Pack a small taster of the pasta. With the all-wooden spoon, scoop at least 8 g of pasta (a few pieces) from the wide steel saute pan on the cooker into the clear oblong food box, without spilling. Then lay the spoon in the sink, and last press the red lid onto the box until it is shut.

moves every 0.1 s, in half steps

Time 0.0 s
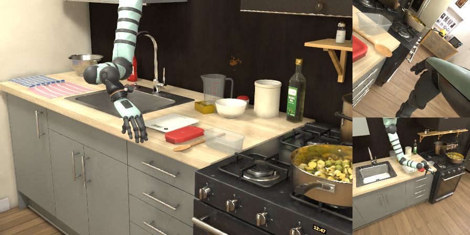C517 R460635639500600500570500428096t515488623i526605624m505606625r484606622l460602603e439589724

hold
Rm500498500
Rm500481499r501490501l500498501
Rm500456485r504458494l505476507
Rm500444462r505437467l511447495
Ri500499500m500458456r504448447l512439467
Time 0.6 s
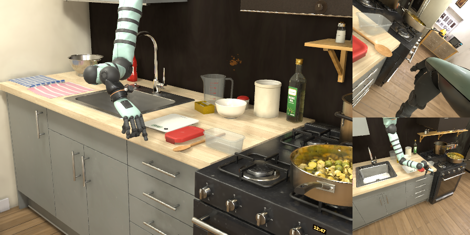C517 R460635639500600500570500428076t515488623i526605624m505553600r489551603l469561606e439589724

Rm500482468r501477457l507461453
Rr500496478l502489465
Ri500501500m500499494r500499493l499502485
Ri500499501m500500496r500500495l500501494
R512498507500502500500t500503501i499492501
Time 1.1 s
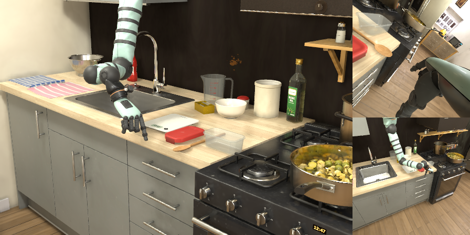C517 R460635639500600500570500428071t515488623i526604625m505544575r489539567l473538561e439589724

R531496517500506500500t500507501i499488501r500501498
R555492529500510500500t500510501i499488500
R577488540500514500500t500511501i499489496
R591488547500516500500t500510498i499490491
R593488548500516500500t500511493i499490487
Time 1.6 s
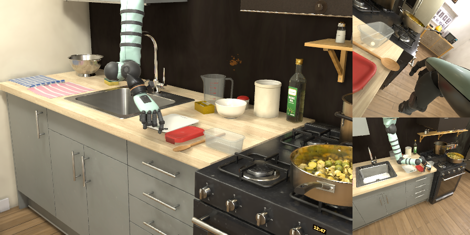C517 R479632648500600500560500420045t515503624i524583619m505544575r489540566l473537560e447594735

R586486544500516500500t500511488i499491488
R577488540500514500500t500510486i499491493
R569490536499512498500t500510490i499491497
R555492529498510499500t500510495i500497499
R539492521498508501500t500505499i500496500
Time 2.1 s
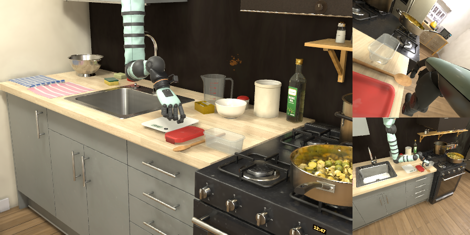C517 R498629658500600500551500414023t515520609i523572610m505544575r489540566l473537560e452596751

R529494517500506500500t500503500i500498500
R530494513500506500500t500502499i500498499
R531494515498506501500t501509497i500492496m500500497r500500498l500500498
R531496515498506501500t500501500i500499500m500500499r500500499l500500499
R529498515500506500500t500501500i500498500
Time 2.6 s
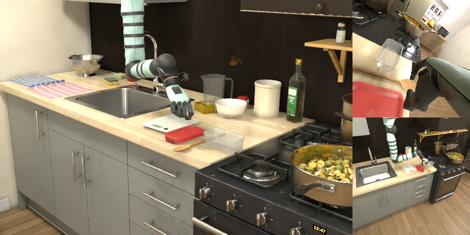C517 R507628663500600500546500411015t516525608i523566608m505544573r489540565l473537559e453597755

R531498515500506500500t499498501i500504502r500500501l500500501
R531500515500506500500m500500501
R531502515500506500500
R530502513500508500500
R536502518500508500500
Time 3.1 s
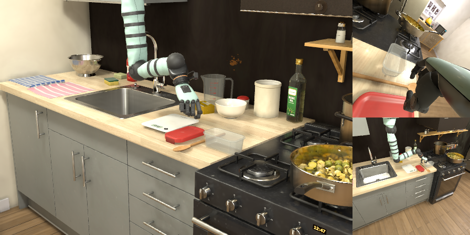C517 R514627666500600500541500409017t515524608i523569609m505544574r489540566l473537559e457596752

R556506525500510500500
R575514532501514502500
R586518538501514502500
R587522539501514502500
R573520533500514500500
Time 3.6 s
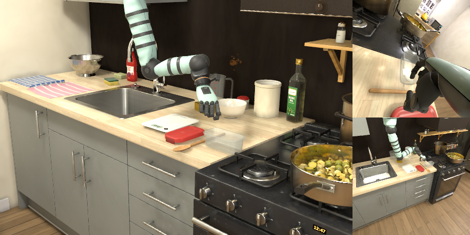C517 R537632677500600500529500404017t515524608i523569609m505544574r489540566l473537559e472594748

R553512521500510500500
R526508512
R509502504
R500500500
hold
R500500500
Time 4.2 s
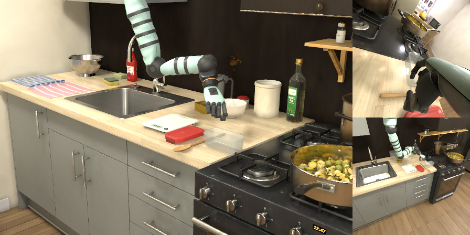C517 R542633679500600500526500404017t515524608i523569609m505544574r489540566l473537559e477592748

R504514507
R508534516500502500500
R510550524
R510558524501502498500
R505554517
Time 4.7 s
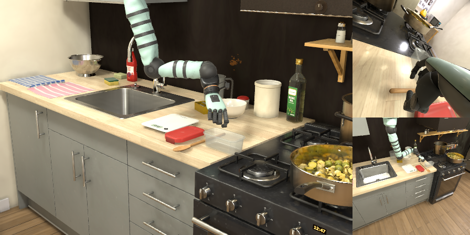C517 R544643683500600501525501403017t515524608i523569609m505544574r489540566l473537559e474593750

R502542506
R501526502
R500510500
hold
hold
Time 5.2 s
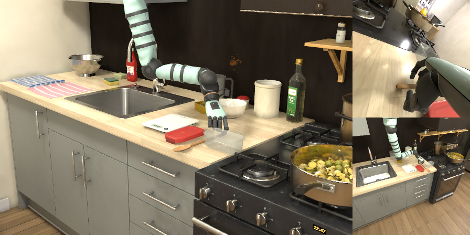C517 R544649684501600501525500403017t515524608i523569609m505544574r489540566l473537559e472594751

hold
R500504500
R500508500
R500510500
R500510500499500502500
R498512501
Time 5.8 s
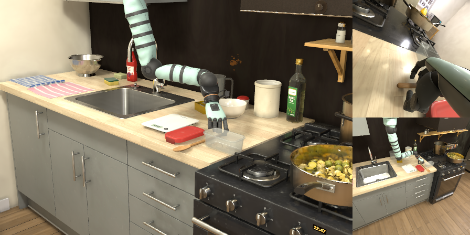C517 R544651684500600500525500403017t515524608i523569609m505544574r489540566l473537559e472594751

R500510500
R498510499
R500510500
R500512500
R500512500
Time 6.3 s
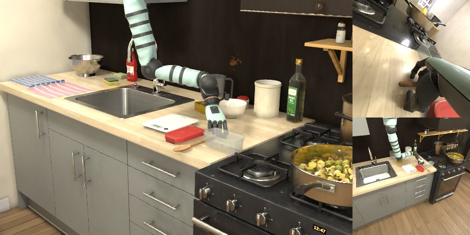C517 R544654684500600500525500403017t515524608i523568609m505544574r489540566l473537559e471594751

R500500500t501499501
R499498502
Ri500501501
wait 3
Rt500502500i500498500
Rt500505500i500495500
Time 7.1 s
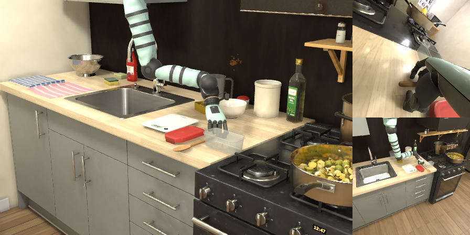C517 R544654684500600500525500403017t516524608i523568609m505544574r489540566l473537559e471594751

hold
R500502500i500495500
Ri500495500
hold
Rt500502500i500496500
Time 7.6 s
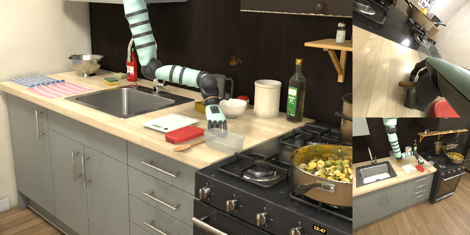C517 R544654684500600500525500403009t516529608i522561609m505544574r489540566l473537559e471594751

Rt500503500i500496500
Rt500503500i500496500
Rt500504500i500496500
Ri500498500
R498502501t500505498i499495497m500500499r500500499
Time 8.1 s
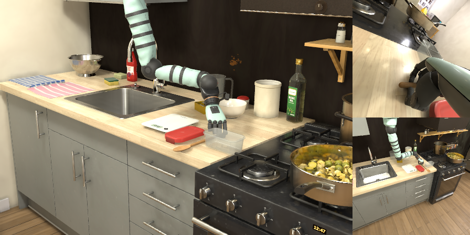C517 R544654684500600500525500403003t516532608i522557610m505544574r489540566l473537559e472594751

Rt502515493i499487491m500500497r500500497l500500498
Rt503523487i498479484
Rt504523486i498479484m500500497r500500497l500500497
Rt505524487i498478484m500500497r500500497
Rt506523488m500500497l500500498
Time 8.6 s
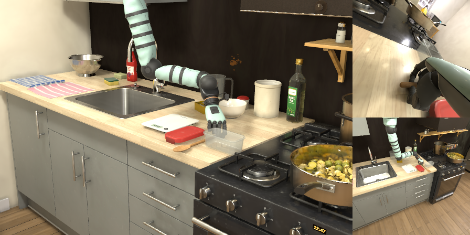C517 R544654684500600500525500403000t513536606i522555608m505544570r489540562l473537556e471594751

Rm500500497r500500497l500500498
Rm500500497r500501497l500500498
R500498500
R500488500m500500497r500501498l500501498
R500480500
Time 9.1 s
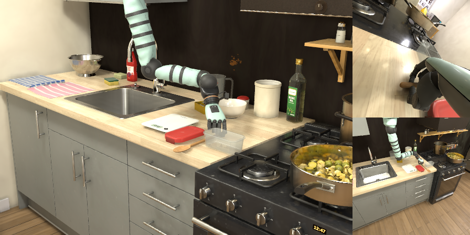C517 R544652684500600500525500403000t513536607i522554609m505544565r488541558l473538553e471594751

R502476499t507523487m500500497r500501498l500501498
R502474499
R500472500498500499500
R500466500497500497500t508522487i498478483m500501499r500501499l500501499
R498450501495500495500
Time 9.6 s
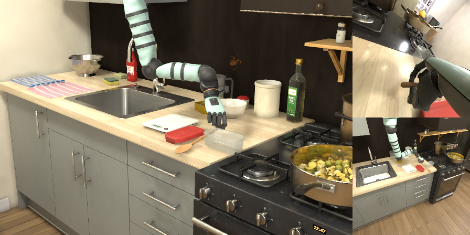C517 R544645684501600499525499403000t512536607i522554609m505544563r488542556l473539552e472594751

R500432500490500492500
R499424502489500490500
R501422498489500490500
R511426480488496495500
R522434463490494503500
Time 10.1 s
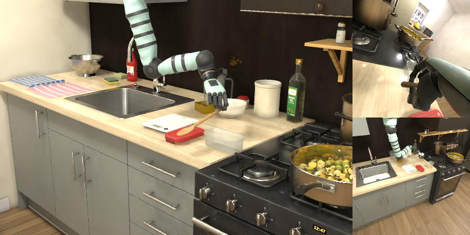C517 R546623681509599488526486404000t512536607i522554609m505545562r488543555l472540551e474594751

R530448447494492508500
R535460437497492513500
R536464433496492516500
R538462432496490516500
R534466433498490515500t509522487i498478482l500501500
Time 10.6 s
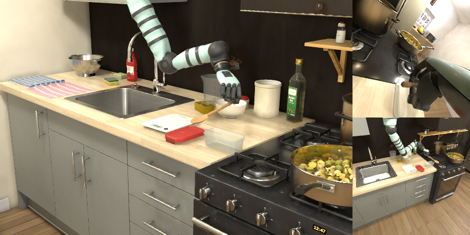C517 R555612663498599485536487408000t512536607i522554609m505545562r488543555l472540551e492586741

R537464435497490513500
R537464435495490514500
R533466438495492514500
R527474452497494511500
R519482468498494507500
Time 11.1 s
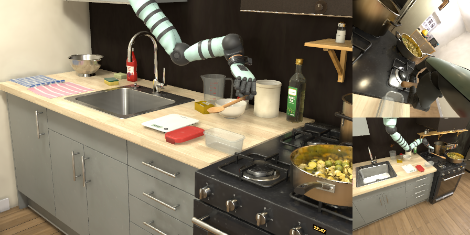C517 R563604648487598482544490411000t513536607i522554609m505545562r488543555l472540551e505574729

R509492485
hold
R500500500
Rt510522487i499477481
hold
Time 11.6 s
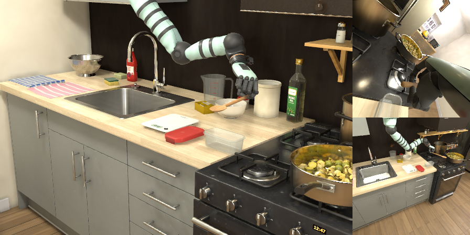C517 R564603646487597482545489411000t513536607i522554609m505545562r488543555l472540551e506572727

B501497502
B502492506
B503486511
B504480515
B506475519
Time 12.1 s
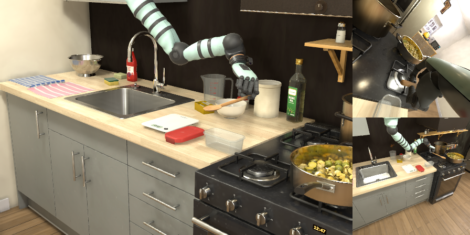C517 R564603645488597481548489413000t515536607i522555609m505545562r488543555l472540551e504573724

B507470522
R500500500 B509465526
B510461530
B511457533
B512452536
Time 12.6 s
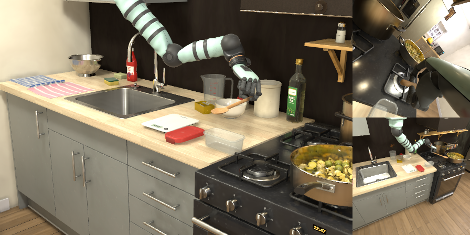C517 R565603639490597480558489419000t515536607i522555609m505545562r488543555l472540551e497573712

B513448539
B514445542
B516442545
B517439547
B517436549
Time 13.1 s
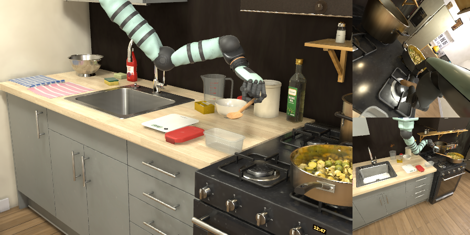C517 R568603632493597479569489429000t515536607i522555609m505545562r488543555l472540551e488573692

B517434550
B518433551
B519432552
B519430554
B519430554
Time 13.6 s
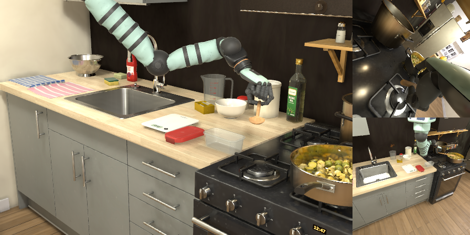C517 R573603622498597478583489446000t515536607i522555609m505545562r488543555l472540551e483573667

B519430554
B519430553
B519431553
B518433552
B518434550
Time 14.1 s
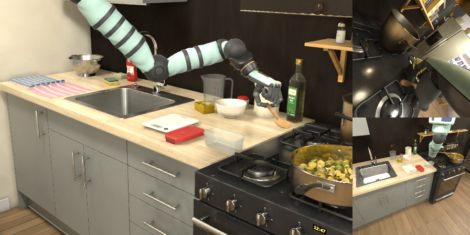C517 R580603615503597478593489464000t515536607i522555609m505545562r488543555l472540551e482573640

B517436549
B516438547
B515441545
B515445542
B514448540
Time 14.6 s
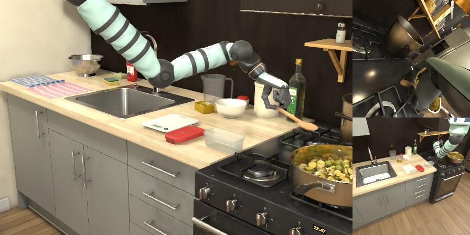C517 R587603609507597478598489481000t515536607i522555609m505545562r488543555l472540551e486573616

Ri499477479 B512452537
B511456534
B510460530
B509465526
B507470523
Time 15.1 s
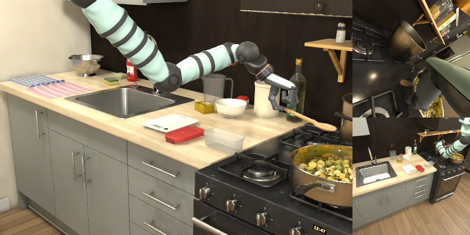C517 R592603607509597479599489492000t515536607i522555609m505545562r488543555l472540551e492573601

B506475519
B504480515
B503485511
B502491507
B501496503
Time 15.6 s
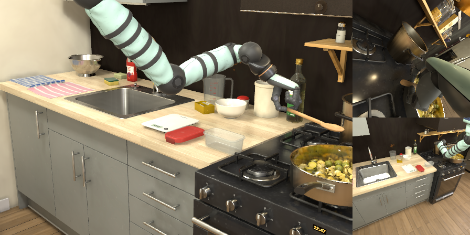C517 R594603606510597480599489497000t515536607i522555609m505545562r488543555l472540551e495573594

hold
hold
Rt509522488
hold
hold
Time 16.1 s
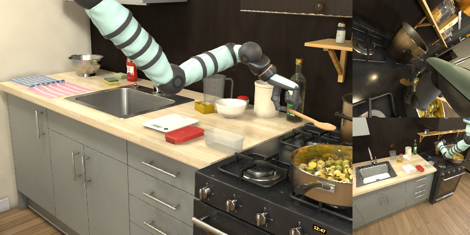C517 R594603606510597480599489497000t518535607i522555609m505545562r488543555l472540551e495573594

E493498
E472494
E440486
Rt502524487 E408479
E387474
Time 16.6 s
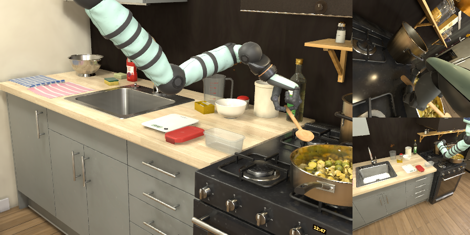C517 R594603606510597480599489497000t520534608i522554609m505545562r488543555l472540551e495573594

E382473
E395476
E424483
hold
hold
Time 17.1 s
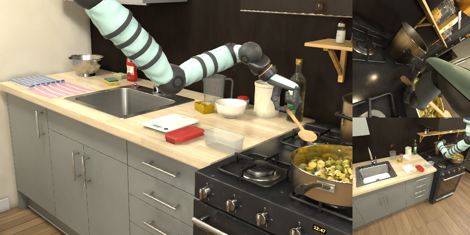C517 R594603606510597480599489497000t520534608i522554609m505545562r488543555l472540551e495573594

hold
hold
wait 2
Rt501524487
R500502498502496502500
R503508492504490504500
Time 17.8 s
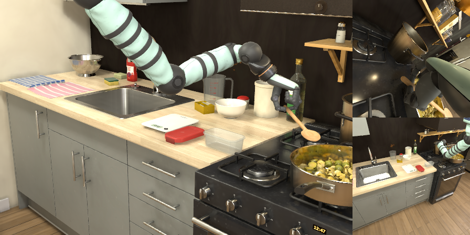C517 R594603606510598480599489497000t519534608i522554609m505545562r488543555l472540551e495573594

R505514486508482505500
R507516482512476507500
R508518478511474509500
R505514484510480507500
R503512488508486505500
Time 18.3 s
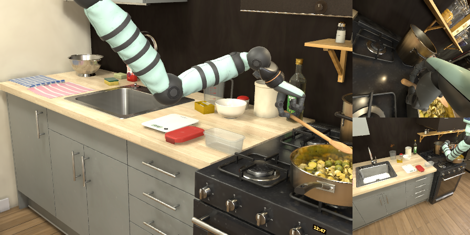C517 R595607602506599489599496515000t515535607i522554609m505545562r488543555l472540551e493579582

R503508492506486502500
R505508490506486502500
R503508490506488504500
R503508490508488505500
R503510492508488503500
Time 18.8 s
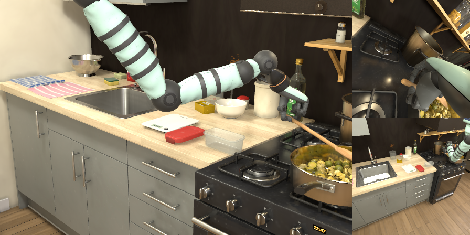C517 R596610599503600495596499527000t515535607i522554609m505545562r488543555l472540551e492581573

R503514490508488503500
R503516492508488505500
R503520492508490505500
R502528496506494502500
R502530498504498502500
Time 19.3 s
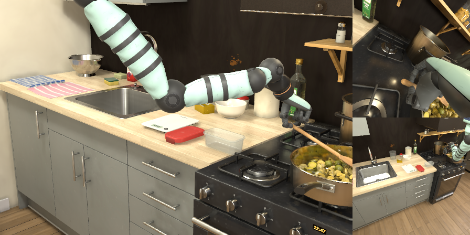C517 R597615597500600501593500537000t515535607i522554609m505545562r488543555l472540551e496579566

R500526498504500502500
R502514498
hold
hold
Rt508522489
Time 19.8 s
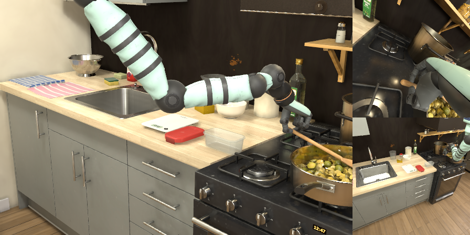C517 R597619597498600503593500537000t514535607i522554609m505545562r488543555l472540551e496579565

hold
hold
hold
hold
hold
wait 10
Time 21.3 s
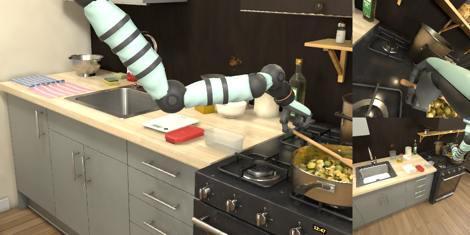C517 R597619597499600503593500537000t515535607i522554609m505545562r488543555l472540551e496579565

R496500500500506500500
R494500500498514498500
R488500499498522498500
R486500497498528500500
R494502498498528500500
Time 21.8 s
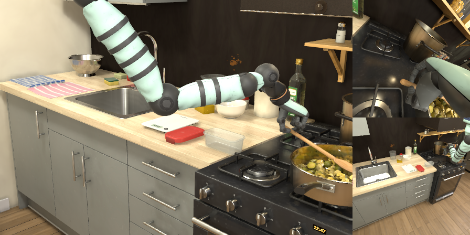C517 R595619597499600502597500523000t515535607i522554609m505545562r488543555l472540551e490583569

R504502502500524500500
R514502505500520500500
R520504507500516502500
R516502507
R506502500500504500500
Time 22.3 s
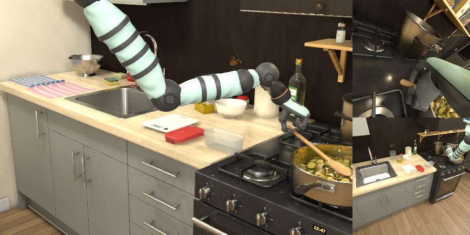C517 R598620598499600503600501506000t516535607i522554609m505545562r488543555l472540551e492581575

hold
R500500500
hold
hold
hold
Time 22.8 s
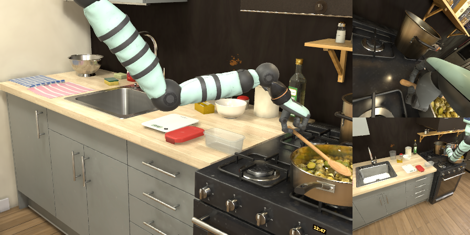C517 R598620598499600504600501505000t516535607i522554609m505545562r488543555l472540551e492581575

hold
hold
hold
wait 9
Rt506521490i499478481
Rt503510496i499489492
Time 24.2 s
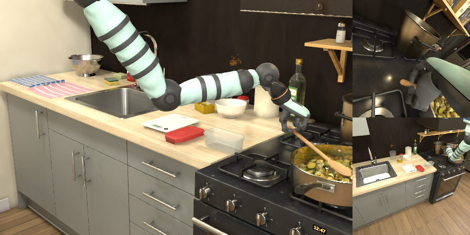C517 R598620598499600504600501505000t515535607i522554609m505545562r488543555l472540551e492581575

Rt500499500i500499500
Ri500501500
hold
Rt501500499i500501499
Rt500499499i500501499
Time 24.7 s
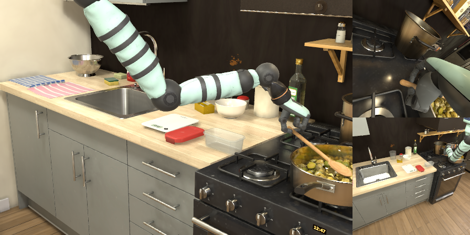C517 R598620598499600503600501505004t515532608i522557609m505545562r488543555l472540551e492581575

Rt500494501i500506499m500499502r500499502l500499501
Rt500489502i501512500m500499506r500499505l500499504
Rt500490501i501512501m500498507r500499506l501498506
Rt501495500i501507501m500499507r500499505l501498506
Rt500500499m500500506r500499505
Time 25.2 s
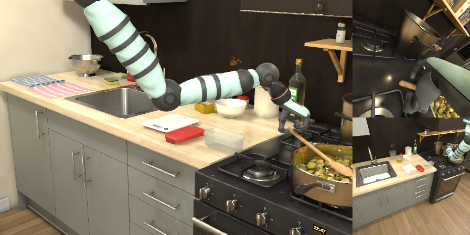C517 R598620598499600503600501505019t515522608i523569609m505543571r488541562l473538558e492581575

Rt500502500r500499504l500499502
Rr500499503l500500501
Rm500500501r500499502l500500501
hold
hold
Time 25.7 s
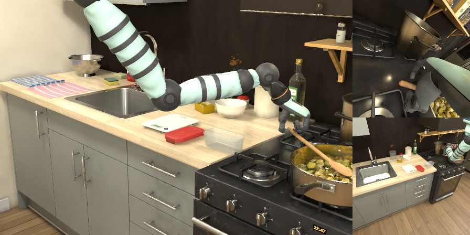C517 R598620598499600503600501505017t515524609i523569609m505543574r489540566l473537559e492581575

hold
hold
R500480500
R500462502502498500500
R504464504504494504500
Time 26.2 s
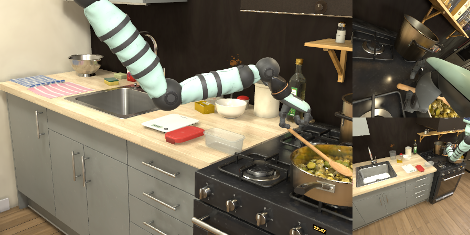C517 R598615598499600505600501507017t515524609i523569609m505543574r489540566l473537559e493580575

R504476500504490506500
R506478500505488508500
R504482500505488508500
R504488498505488508500
R502492500507488509500
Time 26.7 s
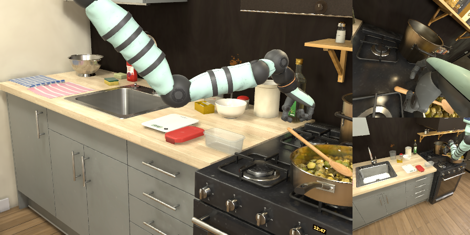C517 R599610598491599508598508518017t515524609i523569609m505543574r489540566l473537559e500576569

R504492500507488509500
R504494502507488511500
R508492503509484513500
R510486501511478517500
R510480501512474521500
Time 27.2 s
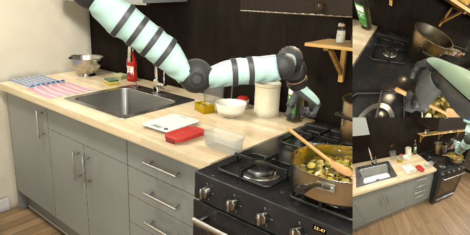C517 R600607599478597512592517534017t515524609i523569610m505543574r489540566l473537559e514563562

R510480503514472521500
R508484503513476517500
R506488502509484513500
R502492502505490508500
hold
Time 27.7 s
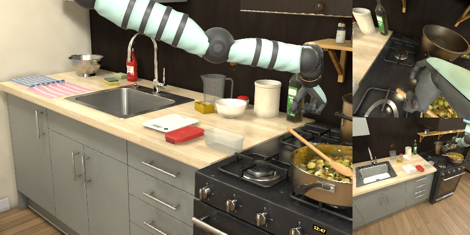C517 R601603600464592515583524550017t515524609i523569609m505543574r489540566l473537559e528541558

hold
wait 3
Rt501500500i500501501
Rt515508503i501510505m500500508r500500502
Rt538527500i503535508m500513535r500501519l500499508
Rt547546488i506558497m500559551r498530549l499509530
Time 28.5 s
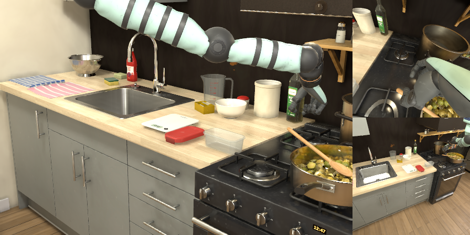C517 R601603600464592515583524550016t532531612i524582616m505543586r489539571l473537561e528540558

Rt534559472i506559483m500602524r494582544l491547543
Rt503557466i504538480m500591496r491600512l483582519
Rt491536476i502515489r493572486
Rt491514490i500504496m500513490r498524488
Rt497503498i499491507m500498501r500504496
